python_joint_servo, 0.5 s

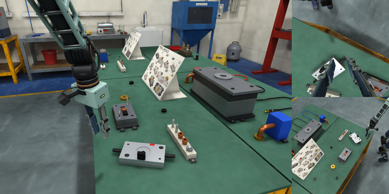R joints -5 36 26 106 -29 36 35, 500 213 160, 13 3 -99, -22 97 0, 37. Torso joints 428. Base. Camera 227 -292 552, 63 65 -43, 72 -70 0
arm.servo_j([-0.087, 0.634, 0.449, 1.855, -0.500, 0.625, 0.611])
arm.gripper.move(0.037)
torso.move(0.428)
base.move(0.000, 0.000, 0.000)

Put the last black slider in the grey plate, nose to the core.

arm.servo_j([-0.087, 0.632, 0.449, 1.857, -0.501, 0.624, 0.612])
base.move(0.008, 0.075, -0.219)
